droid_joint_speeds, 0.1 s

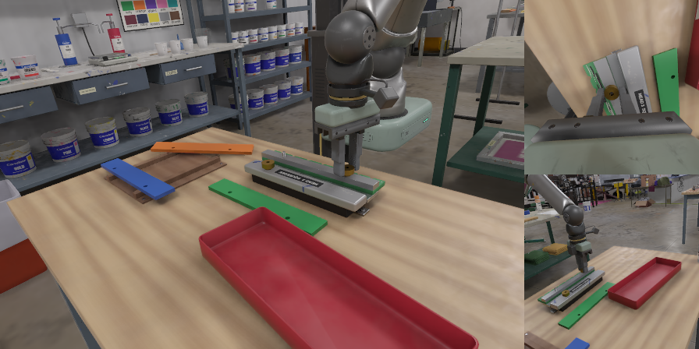R joints 35 35 -46 106 31 53 100, 212 -465 65, 0 0 -100, -26 -97 0, 27. Torso joints 336. Base. Camera 512 -961 341, -66 61 -44, 71 70 -9

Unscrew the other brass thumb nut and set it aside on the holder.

[0.32, -0.15, 0.46, 0.00, -0.36, -0.11, -1.72, 1.00, 0.000, 0.000, 0.000, 0.00]
